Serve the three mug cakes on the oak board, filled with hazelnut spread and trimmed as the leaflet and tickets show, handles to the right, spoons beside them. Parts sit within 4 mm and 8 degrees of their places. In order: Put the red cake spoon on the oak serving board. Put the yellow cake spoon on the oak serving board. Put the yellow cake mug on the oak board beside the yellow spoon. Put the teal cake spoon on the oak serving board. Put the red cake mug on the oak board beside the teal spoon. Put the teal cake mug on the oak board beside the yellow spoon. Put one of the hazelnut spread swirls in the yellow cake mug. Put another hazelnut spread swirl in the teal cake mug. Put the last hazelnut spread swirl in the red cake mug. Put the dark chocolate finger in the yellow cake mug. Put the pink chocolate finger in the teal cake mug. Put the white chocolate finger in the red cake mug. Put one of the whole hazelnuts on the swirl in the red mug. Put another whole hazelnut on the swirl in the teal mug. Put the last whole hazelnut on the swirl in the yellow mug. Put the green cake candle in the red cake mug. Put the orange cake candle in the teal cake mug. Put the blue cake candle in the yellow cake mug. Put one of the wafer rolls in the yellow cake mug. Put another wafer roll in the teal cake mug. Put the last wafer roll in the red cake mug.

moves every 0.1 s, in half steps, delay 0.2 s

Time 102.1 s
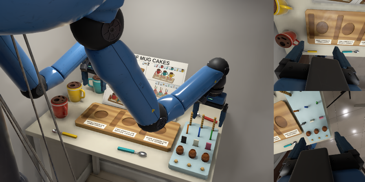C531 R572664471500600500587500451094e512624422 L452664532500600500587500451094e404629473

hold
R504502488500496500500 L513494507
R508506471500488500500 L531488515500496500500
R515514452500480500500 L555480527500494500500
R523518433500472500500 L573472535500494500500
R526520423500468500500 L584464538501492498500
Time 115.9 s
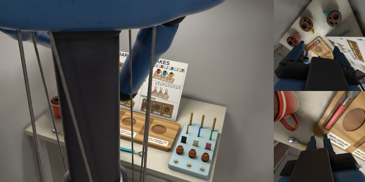C531 R432701519500600500592500540026e490626466 L438645579500600500596500530094e426592500

R487506471500464500500
R487504471500464500500
R485504470499464502500
R485506470499464502500
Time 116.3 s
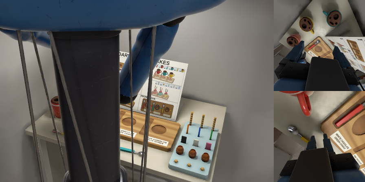C531 R429702512500600500577500564026e490627463 L438645578500600500596500530094e426592500

R487504471500464500500
R487506471500464500500
R487508471500464500500
R490510473500470500500
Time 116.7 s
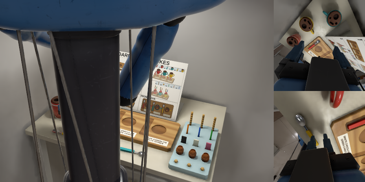C531 R426703506500600500557500583026e490628460 L438645579500600500596500530094e426592500

R492510480500476500500
R494508488500486500500
R498504496500494500500
R500500500
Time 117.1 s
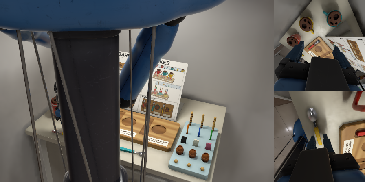C531 R424705500500600500536500593026e489628458 L438645578500600500596500530094e426592500

hold
hold
R500508500500502500500
R500518497500504500500
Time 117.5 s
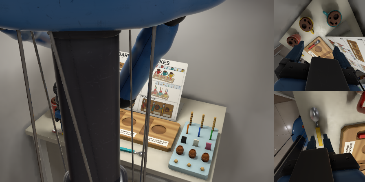C531 R423706500500600500533500594026e489628458 L438645579500600500596500530094e426592500

R500520497
R500516500
R500508500
R500502500
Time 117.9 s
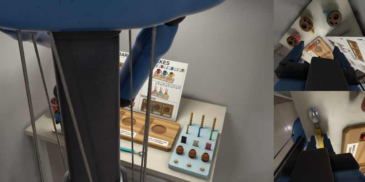C531 R423709500500600500535500594026e488627459 L438645578500600500596500530094e426592500

hold
hold
R500500500500500500483
hold
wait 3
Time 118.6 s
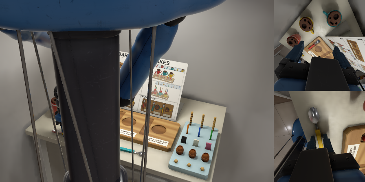C531 R423710500500600500535500594026e488627459 L438645578500600500596500530094e426592500

hold
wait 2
R503488500
R507472500500504500500
R519466501500510500500
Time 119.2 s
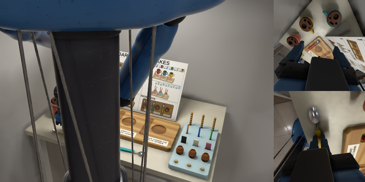C531 R423710500500600500535500594013e488627459 L438645579500600500596500530094e426592500

R536470501500518500500
R552476503500526500500
R565484505500534500500
R571490507500536500500
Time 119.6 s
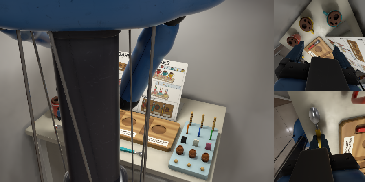C531 R428704500500600500542500591013e493630457 L438645579500600500596500530094e426592500

R571492507500536500500
R571492507498536499500
R571494507500536497500
R571496507501536498500
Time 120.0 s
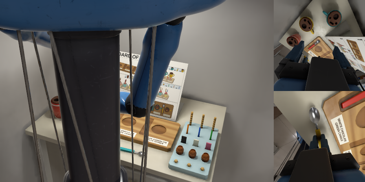C531 R443701502499600500564501577013e505633451 L438645579500600500596500530094e426592500

R571496507500536500500
R570498508500536500500
R572502510501536498500
R572502510501536498500
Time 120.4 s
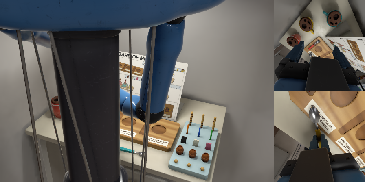C531 R459700503499600500583501556013e514635445 L438645579500600500595500530094e426592500

R570502508500536500500
R571502507500536500500
R573502508501536498500
R573502508500536497500
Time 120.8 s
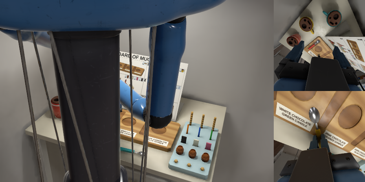C531 R474700505499600500595501531013e520635439 L438645579500600500596500530094e426592500

R571500507498536499500
R570498508500536500500
R571498507501536498500
R571500507501536498500
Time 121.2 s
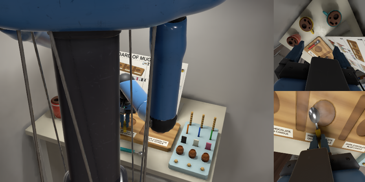C531 R491700507499600499600501503013e522635434 L438645578500600500595500530094e426592500

R569504507501536498500
R563506505500532497500
R548508505500524497500
R529506504500514500500
